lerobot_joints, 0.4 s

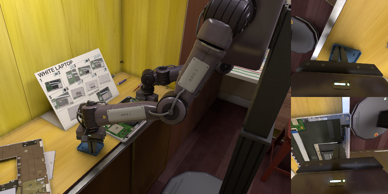R joints 7 -8 -36 69 9 -79 119, 413 32 787, 0 1 -100, -100 2 0, 1. L joints 11 20 11 60 -50 -68 -32, 462 389 777, 0 0 -100, 91 42 0, 4. Torso joints 872. Base. Camera -65 881 1501, 42 -73 -54, -85 -52 5
{"right_j1.pos": 7.4, "right_j2.pos": -7.8, "right_j3.pos": -35.9, "right_j4.pos": 69.3, "right_j5.pos": 8.7, "right_j6.pos": -79.2, "right_j7.pos": 119.0, "right_grip.pos": 1, "left_j1.pos": 11.4, "left_j2.pos": 19.7, "left_j3.pos": 10.8, "left_j4.pos": 60.4, "left_j5.pos": -50.0, "left_j6.pos": -68.1, "left_j7.pos": -32.1, "left_grip.pos": 4, "t1.pos": 871.5, "forward.pos": 0.0, "left.pos": 0.0, "turn_left.pos": 0.0}

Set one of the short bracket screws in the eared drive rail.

{"right_j1.pos": 7.5, "right_j2.pos": -7.8, "right_j3.pos": -35.9, "right_j4.pos": 69.1, "right_j5.pos": 8.7, "right_j6.pos": -79.1, "right_j7.pos": 119.0, "right_grip.pos": 0, "left_j1.pos": 14.5, "left_j2.pos": 15.5, "left_j3.pos": 13.0, "left_j4.pos": 59.2, "left_j5.pos": -41.4, "left_j6.pos": -72.9, "left_j7.pos": -21.2, "left_grip.pos": 6, "t1.pos": 871.4, "forward.pos": 0.1, "left.pos": 0.1, "turn_left.pos": 0.0}
